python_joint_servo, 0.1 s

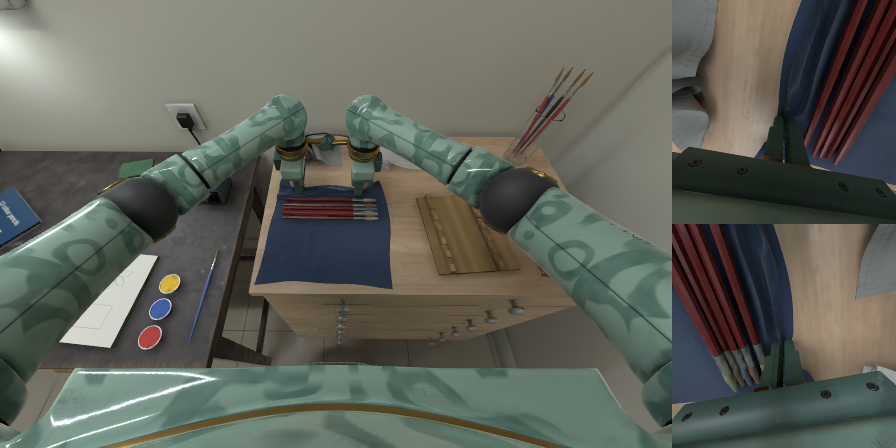R joints 70 7 -69 58 93 -108 -8, 565 -58 834, -1 0 -100, 100 0 -1, 5. L joints 67 11 -63 62 91 -111 -11, 571 95 833, 1 0 -100, -100 1 -1, 5. Torso joints 317. Base. Head 0 58. Camera 142 0 1339, 53 0 -85, 0 -100 0
right.servo_j([1.229, 0.118, -1.206, 1.018, 1.627, -1.892, -0.144])
right.gripper.move(0.005)
left.servo_j([1.175, 0.194, -1.107, 1.085, 1.581, -1.942, -0.190])
left.gripper.move(0.005)
torso.move(0.317)
base.move(0.000, 0.000, 0.000)
head.move(0.001, 1.013)

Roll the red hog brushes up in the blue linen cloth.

right.servo_j([1.224, 0.121, -1.207, 1.020, 1.624, -1.888, -0.147])
right.gripper.move(0.002)
left.servo_j([1.172, 0.192, -1.113, 1.082, 1.572, -1.939, -0.189])
left.gripper.move(0.002)
